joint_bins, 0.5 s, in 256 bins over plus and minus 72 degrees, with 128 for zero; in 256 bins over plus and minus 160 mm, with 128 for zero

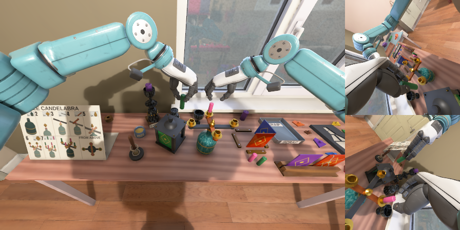R joints 94 45 -61 92 95 -73 -38, 595 -181 285, 28 -3 -96, 21 98 3, 30, tips 15 24 125, 21 69 126, 4 69 125. L joints 114 19 -82 84 110 -63 -38, 539 -38 320, 25 -6 -97, 15 99 -2, 9, tips 14 -32 124, 20 -55 126, 3 -57 125. Torso joints 208. Base. Head 0 42. Camera 195 0 547, 74 0 -67, 0 -100 0

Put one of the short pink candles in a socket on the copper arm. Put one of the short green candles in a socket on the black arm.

122 162 131 163 115 132 165 81 128 128 128 128 128 128 128 128 128 121 118 122 123 121 137 131 0 128 128 128 128 128 128 128 128 128 128 128 128 128 128 128
